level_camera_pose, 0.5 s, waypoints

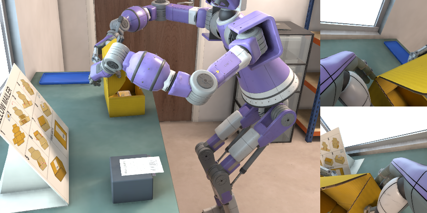R -214 496 1454, 31 55 -77, -95 13 -29, 31, tips 15 26 123, 21 71 125, 4 73 124, -13 73 122. L -184 497 1281, 24 64 73, 97 -19 -15, 64, tips 15 -7 124, 21 -86 125, 4 -86 125, -13 -87 122. Base. Camera 1480, 1 44 90, 100 -2 0
R447624614531555423405513471031t500500500i500500500m500500500r500500500 L454624570524564573597481485064t500500500i500500500m500500500r500500500 B500500500

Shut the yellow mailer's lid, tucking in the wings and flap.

R447624611526556422404514477017t501509499i500492499m500493500r501497500 L454624570524564573597481485062t503498500m500501500r500501500
